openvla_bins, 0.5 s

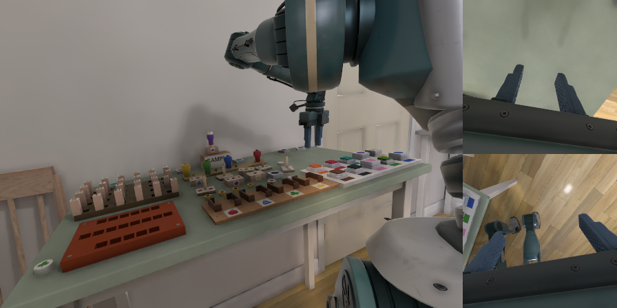R 712 -196 492, 10 98 20, 93 -2 -37, 110. L 307 -40 815, 5 96 27, 85 -19 50, 48. Base. Camera 211, -10 -98 -20

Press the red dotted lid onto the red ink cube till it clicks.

128 128 128 128 128 128 255 91 116 210 128 115 125 111 128 128 128
